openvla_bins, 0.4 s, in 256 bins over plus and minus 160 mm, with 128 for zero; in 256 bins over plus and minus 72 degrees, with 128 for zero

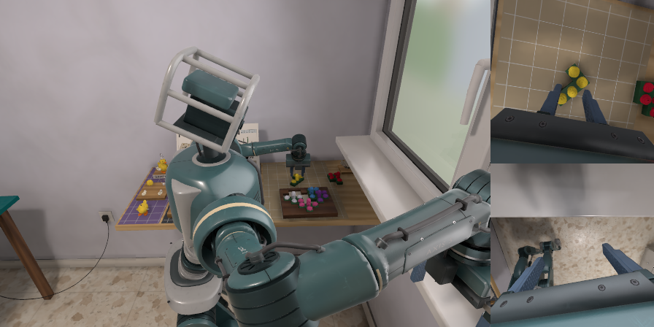R 320 227 471, 6 88 48, 19 46 -87, 110. L 254 50 1433, 9 67 73, 99 -1 -11, 41. Base. Camera 799, -6 -88 -48

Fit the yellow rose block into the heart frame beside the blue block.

128 128 128 128 128 128 255 128 134 131 128 128 128 69 128 128 128
